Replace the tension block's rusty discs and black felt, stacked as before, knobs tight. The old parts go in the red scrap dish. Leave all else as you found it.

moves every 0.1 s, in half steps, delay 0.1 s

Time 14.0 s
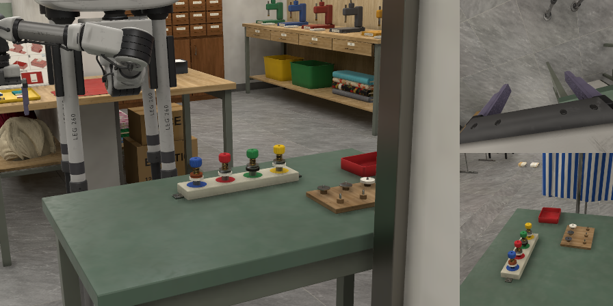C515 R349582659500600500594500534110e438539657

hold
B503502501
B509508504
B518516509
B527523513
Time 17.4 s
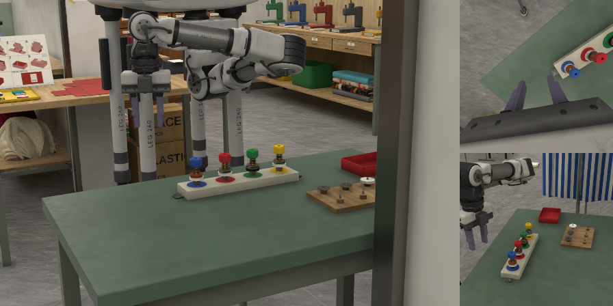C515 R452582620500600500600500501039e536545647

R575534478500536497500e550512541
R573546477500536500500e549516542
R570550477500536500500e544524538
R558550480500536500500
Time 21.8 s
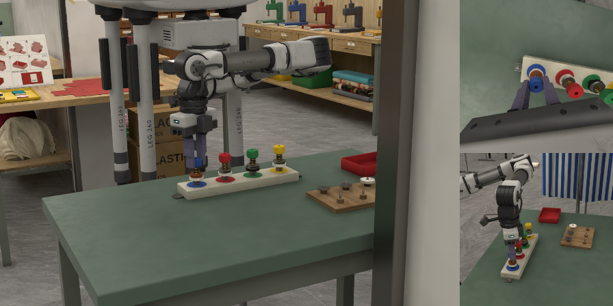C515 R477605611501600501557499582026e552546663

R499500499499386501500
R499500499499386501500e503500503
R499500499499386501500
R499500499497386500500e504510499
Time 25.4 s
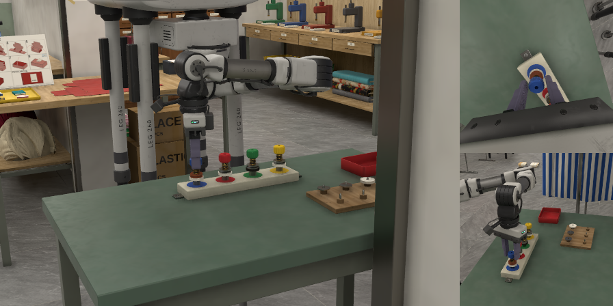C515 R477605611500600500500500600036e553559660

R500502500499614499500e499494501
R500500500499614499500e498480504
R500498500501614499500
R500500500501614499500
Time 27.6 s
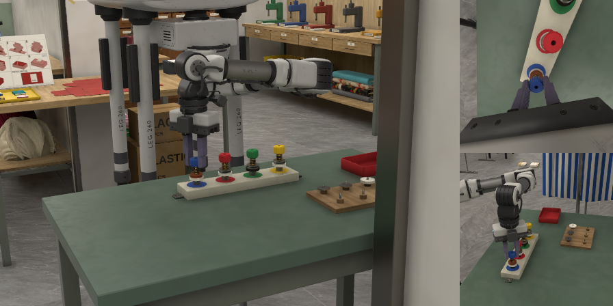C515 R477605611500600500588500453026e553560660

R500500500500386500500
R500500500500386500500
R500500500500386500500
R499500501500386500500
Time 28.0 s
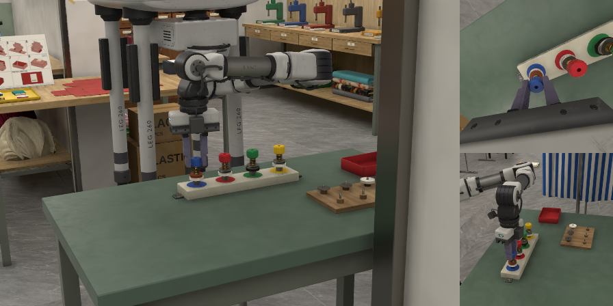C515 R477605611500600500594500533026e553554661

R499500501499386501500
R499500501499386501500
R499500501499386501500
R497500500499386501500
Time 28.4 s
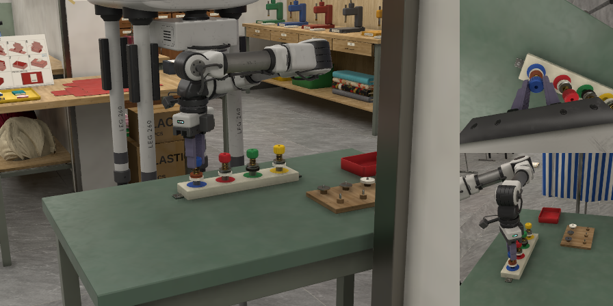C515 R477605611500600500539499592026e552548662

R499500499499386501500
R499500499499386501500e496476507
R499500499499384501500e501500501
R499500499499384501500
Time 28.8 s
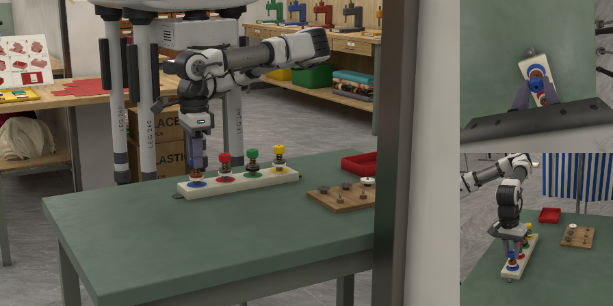C515 R477605612500600501458499591026e551542664

R499500499497386500500e501500501
R499500499497386500500e503506500
R499500499497386500500e501500501
R499500499497386500500e501506499
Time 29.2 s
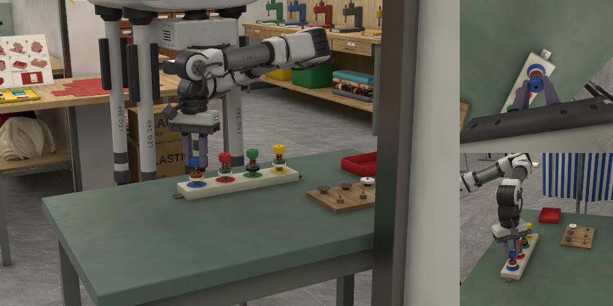C515 R477605612500600501404500529026e551542664

R499500499497386500500
R499500499499386501500e499496501
R499500499500384500500e501504499
R499500499500384500500
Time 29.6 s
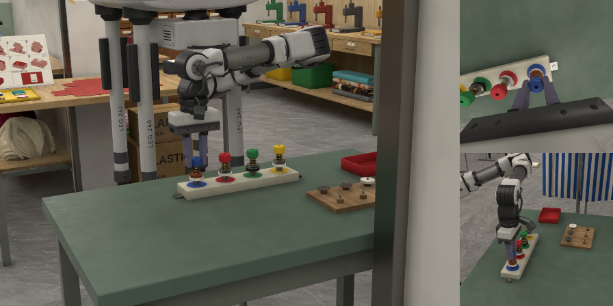C515 R477605612500600500414500448026e551541664

R499500499499394501510e500502500
R500500500500432500500e504518496
R500500500500474500500
hold
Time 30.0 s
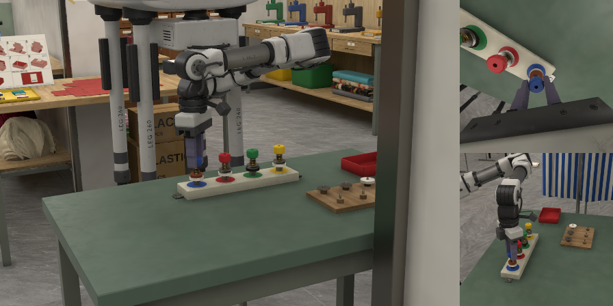C515 R477605612500600501469500405036e551543664

R500500500497508500500
R500500500500548500500
R500500500500590500500
R499500499500610500500
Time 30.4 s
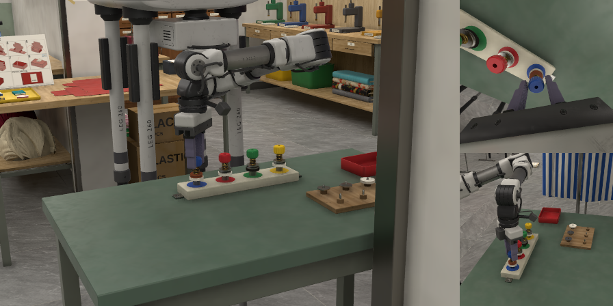C515 R477605612500600500458500409036e551544664

R500500500500612500500e504538490
R500500500500614500500
R500500500499614499500
R500500500499614499500
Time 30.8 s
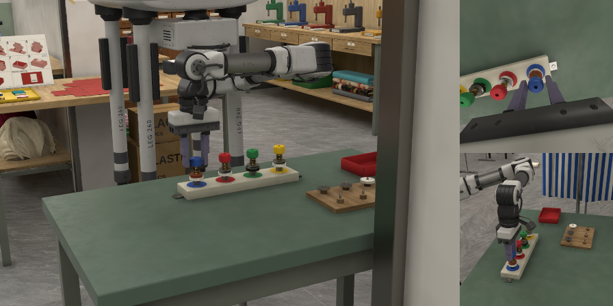C515 R477605611499600500405499469036e553551662

R500500500501614499500
R501502499501614499500
R500500500500616500500e502534493
R500500500500616500500
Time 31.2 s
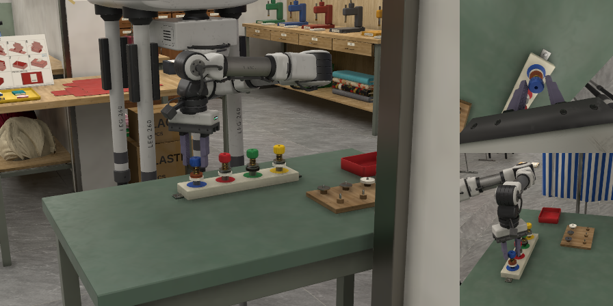C515 R477605611500600500413500549036e553556660

R500500500500614500500e499504499
R500500500500614500500e501486504
R501500501499614499500
R500500500499614499500
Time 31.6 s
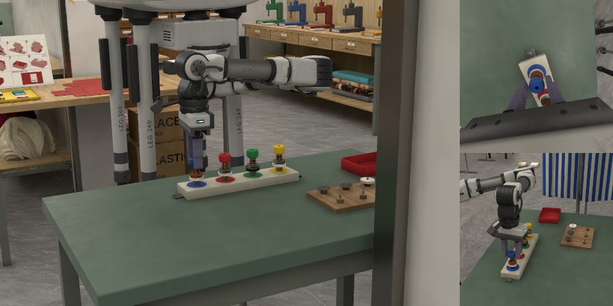C515 R477605611500600500479500598036e553559660

R500502500501614499500e499500499
R500500500501614499500e499486501
R500498500500614500500
R500500500500614500500
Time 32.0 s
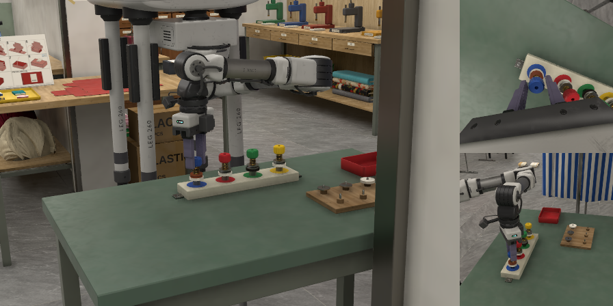C515 R477605611500600500558500581036e553558660

R500502500500614500500e500502500
R500500500500616500500e501486504
R500498500499616499500
R500500500500614497500
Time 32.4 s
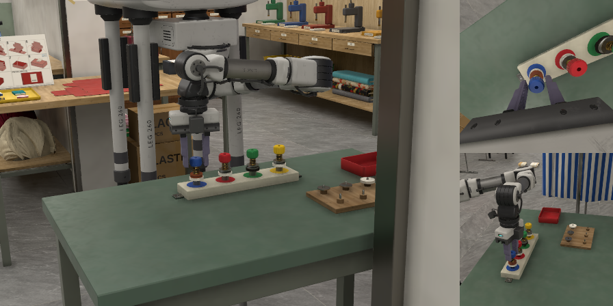C515 R477605611500600500599500511036e553559660

R500502500501606499500
R500500500500568500500
hold
R500500500500504500500
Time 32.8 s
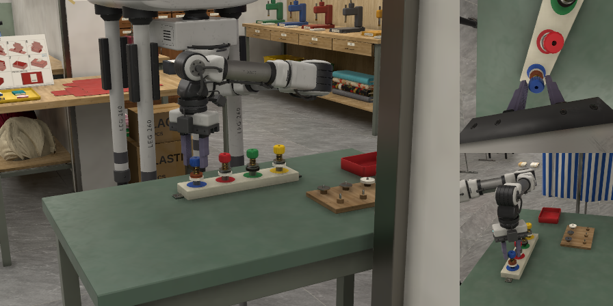C515 R477605611500600500583500444036e553562659

R500500500500500500480
hold
hold
hold
hold
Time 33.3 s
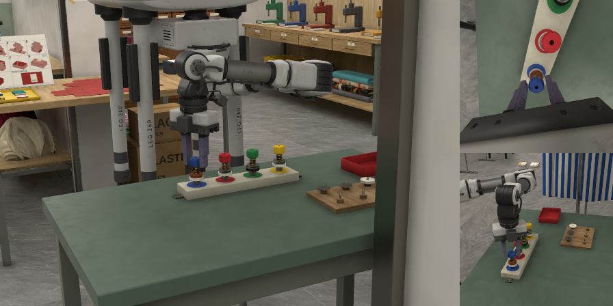C515 R477605612500600500582500442029e553562659

hold
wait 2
R500500500500454500500
R500500500500406500500
R500500500500386500500
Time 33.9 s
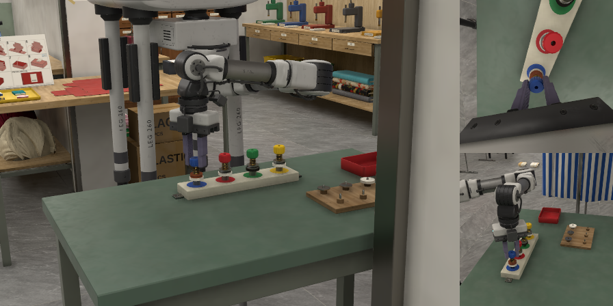C515 R477605611500600500588500453027e553561659

R500500500500386500500
R500500500500386500500
R499500499499386501500
R499500499499386501500
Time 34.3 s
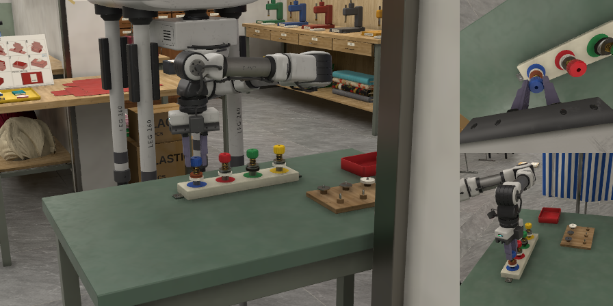C515 R477605611501600500594499533027e553556660

R500500500499386501500
R500500500499386501500
R500500500499386501500
R499500499499384501500
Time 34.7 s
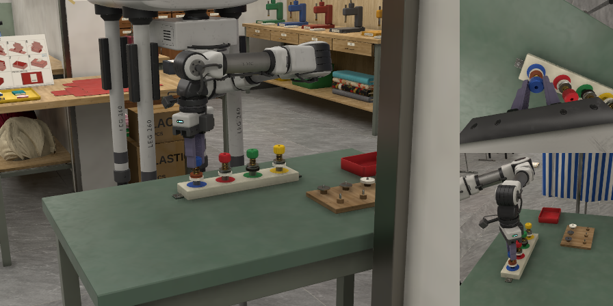C515 R477604612501600501539499592027e552549662

R499500499499384501500
R499500499497386500500
R500500500497386500500e498478510
R500500500497386500500e503502503
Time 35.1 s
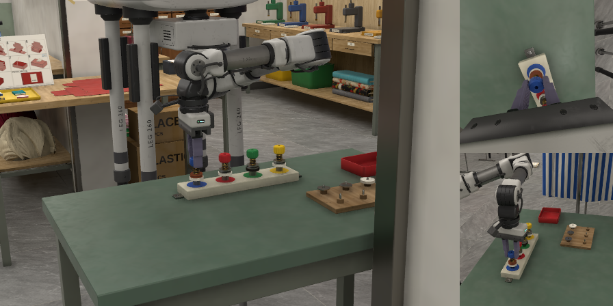C515 R477604612500600501457499590027e551542663

R500500500497386500500
R499500499497386500500e500496503
R499500499497386500500e500500500
R499500499499386499500e500498500
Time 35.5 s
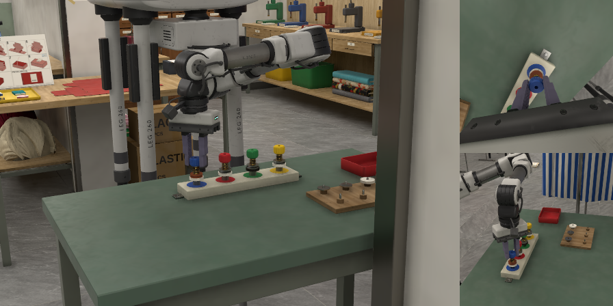C515 R477604612500600501404499529027e551542664

R500500500500384500500e501504499
R500500500500384500500
R500500500500386500500e500500500
R499500499500386500500e501506499
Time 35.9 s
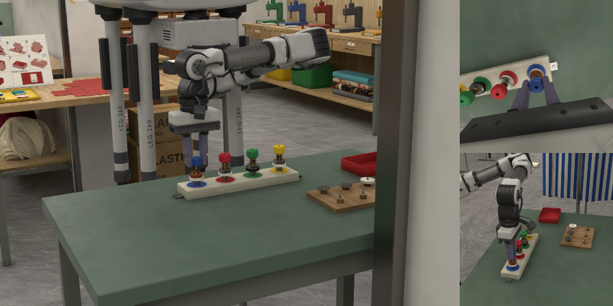C515 R477604611500600500415500448027e551541664

R499500499500394500510
R499500499500432500500
R499500499500474500500
R500500500
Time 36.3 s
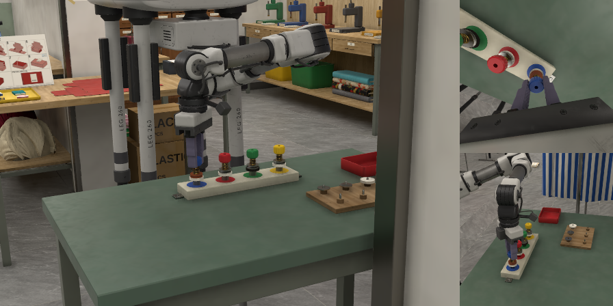C515 R477604611500600500468500405029e550540665

R500500500500508500500
R500500500499546499500
R500500500499588499500e509534492
R500500500500610500500
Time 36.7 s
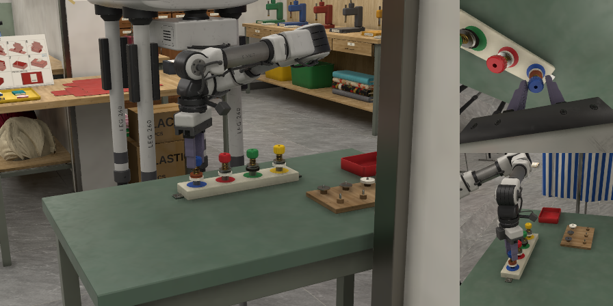C515 R477604611500600500458500409037e551540664

R500500500500614500500
R500500500501614499500
R500500500500614500500
R500502500500614500500
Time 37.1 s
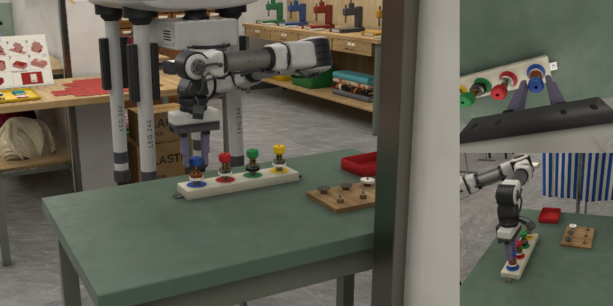C515 R477604611500600500405500469037e552548662

R501502501500614500500
R500500500499616499500e500530492
R500500500499616499500
R500500500501614499500
